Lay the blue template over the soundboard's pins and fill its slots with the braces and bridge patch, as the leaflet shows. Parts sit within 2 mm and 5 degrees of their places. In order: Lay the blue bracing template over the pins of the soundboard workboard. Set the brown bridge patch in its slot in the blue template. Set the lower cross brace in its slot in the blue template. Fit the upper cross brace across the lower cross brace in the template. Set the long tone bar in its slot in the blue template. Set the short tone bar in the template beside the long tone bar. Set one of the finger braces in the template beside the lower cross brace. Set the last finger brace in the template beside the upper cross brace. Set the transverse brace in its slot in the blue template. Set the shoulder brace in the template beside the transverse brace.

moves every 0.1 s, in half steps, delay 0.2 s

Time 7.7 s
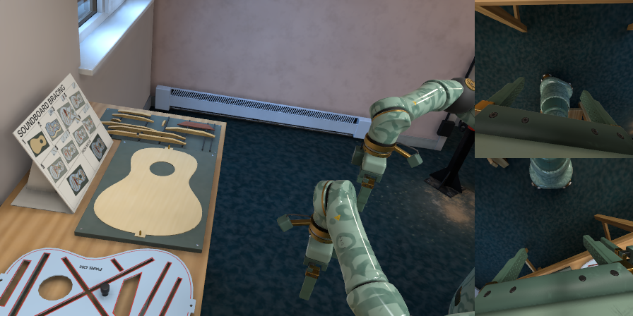C534 R601659457500600501471501404110e659603500 L569684412500600500529500596110e587641343

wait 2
B501499501
B502498502
B503497503
B505496503
B506495504
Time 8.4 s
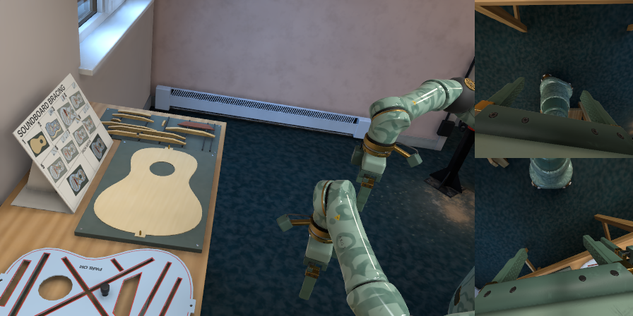C534 R601659458500600501472501404110e658603501 L569684412500600500528500596110e587641343

R500500500 L500500500 B507495505
B508494507
B509493508
B510491508
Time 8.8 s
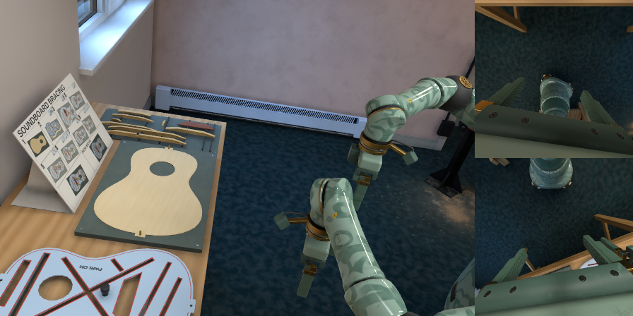C534 R598659459500600501473501404110e655603503 L567684414500600500527500596110e587641345

B511490508
B512490509
B513490511
B514489512
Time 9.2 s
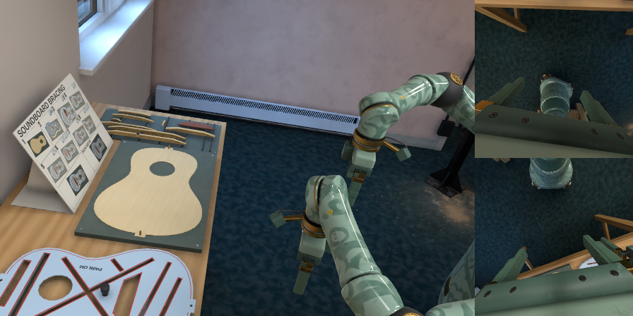C534 R595659463500600501476501403110e651603508 L565684416500600500524500597110e586641347

B515488512
B516486513
B516486513
B518485514
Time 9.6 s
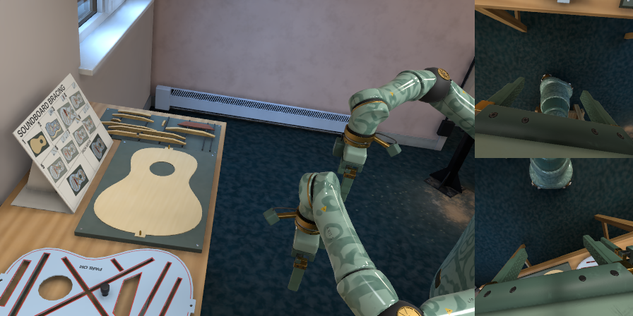C534 R590659466500600501479501402110e644603513 L562684418500600500521500598110e586641351

B519485515
B520484516
B520483516
B521483517
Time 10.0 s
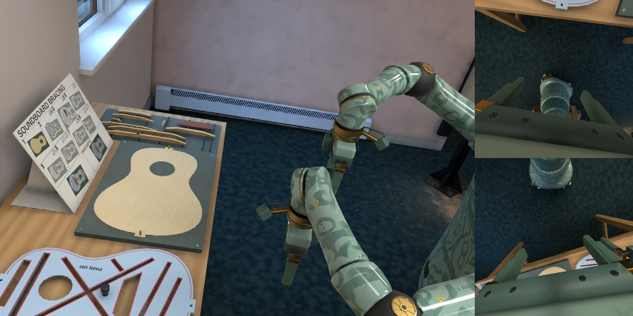C534 R583659470500600501484501401110e635603520 L557684422500600500516500599110e584641355

B522482518
B523481518
B523481518
B524480519
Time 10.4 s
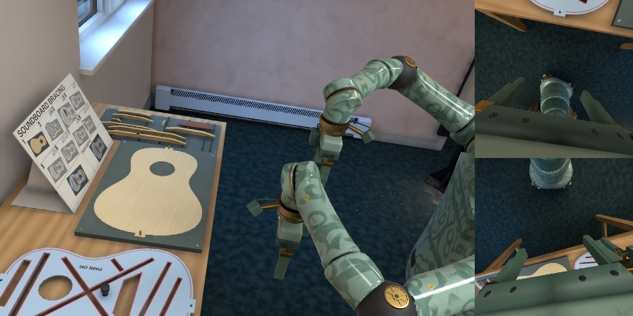C534 R576659475500600501489501401110e625603528 L552684425500600500511500599110e583641360

L502498500 B525480520
B525480520
B526479520
B526479520
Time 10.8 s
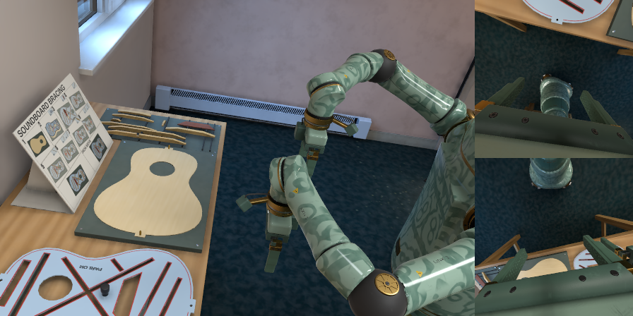C534 R567659480500600501495501400110e613603536 L546684429500600500505500600110e581641366

B526479521
B527478522
B528477522
B528477522
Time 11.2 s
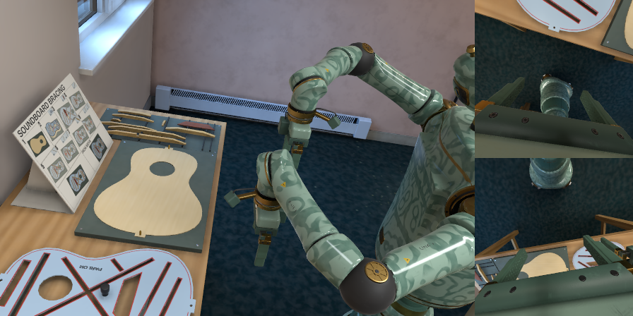C534 R557659485500600501501501400110e599603543 L540684433499600500499500600110e578641372

B528478522
R502498500 B528477523
B528477523
B529477522
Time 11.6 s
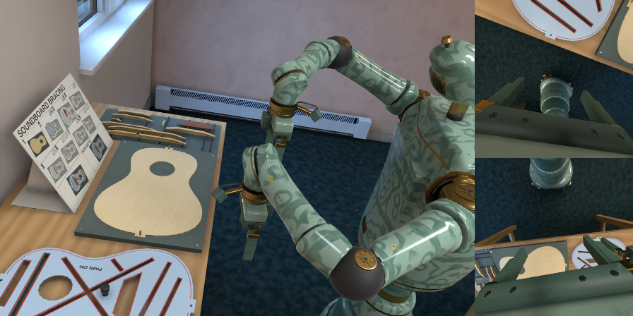C534 R546659490500600501508501400110e584603550 L532684436500600500492500600110e575641378

B529476522
B529476523
B529477523
B528477523
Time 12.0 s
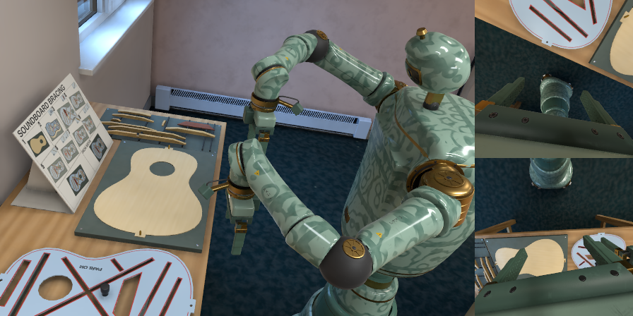C534 R534659494500600501515501401110e569603557 L525684439500600500485500599110e571641384

B528477523
B529477523
B528478522
B528477522
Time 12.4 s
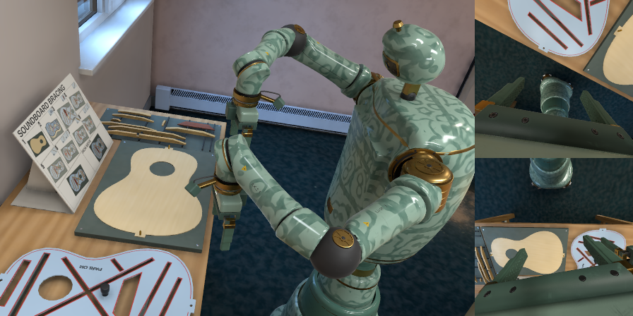C534 R523659497500600501521501402110e553603562 L517684441499600500479500598110e567641389

B527477522
B528477522
B528478521
B527479521
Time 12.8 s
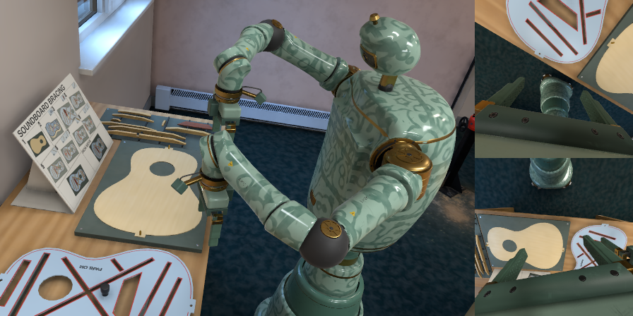C534 R513659498500600501527501404110e541603565 L510684443499600500473500596110e563641394

B526479521
B526479521
B525479520
B524480519
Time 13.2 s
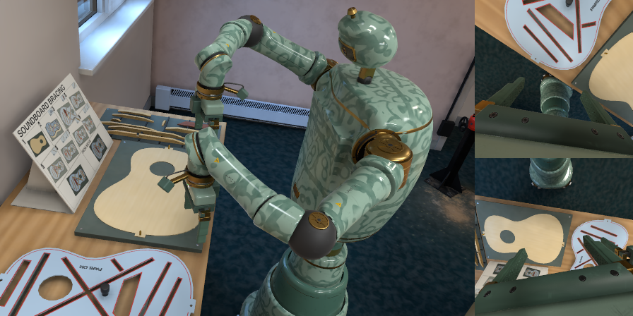C534 R502659499500600501533501406110e525603568 L502684444499600500467500594110e559641398

B524481519
B524481519
B523481518
B522482518
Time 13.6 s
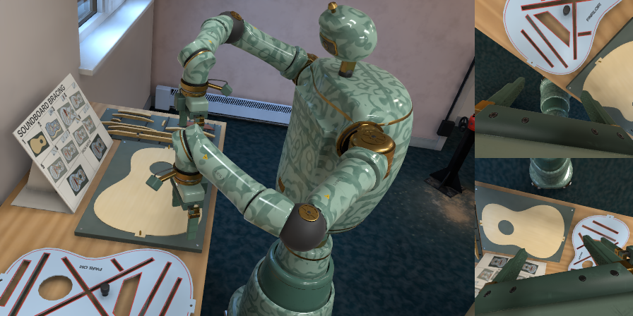C534 R490659500500600501539501408110e507603570 L495684445499600500461500592110e553641403

B521483517
B520483516
B520483516
B519484515
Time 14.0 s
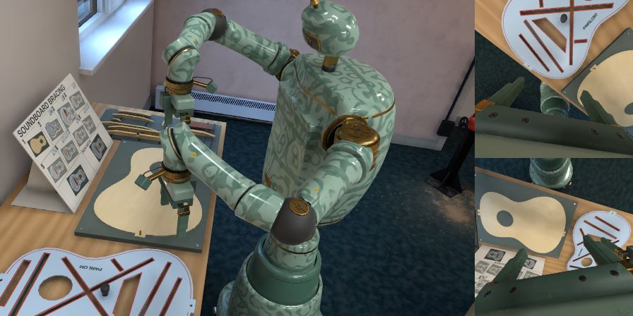C534 R482659500500600501543501410110e498603571 L489684445500600500457500590110e550641406

B518486514
B517487513
B516487513
B515487512
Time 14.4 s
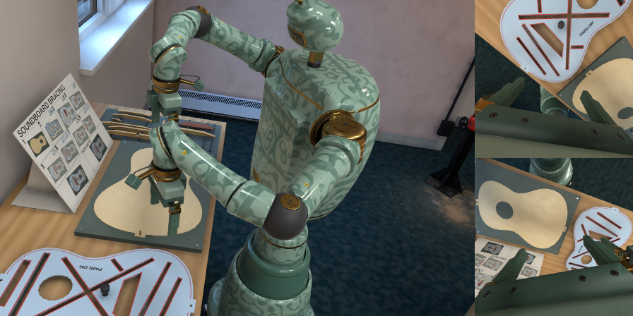C534 R473659500500600501548501412110e484603571 L483684445499600500452500588110e545641409

B514488511
B513489511
B512490510
B511491509
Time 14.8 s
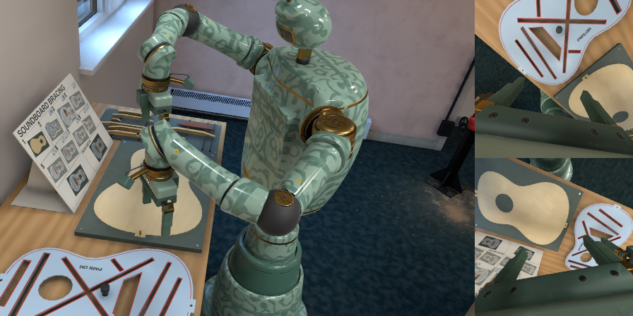C534 R467659500500600501551501414110e476603571 L479684445500600500449500586110e543641411

B510492508
B509493507
B508493506
B507494505
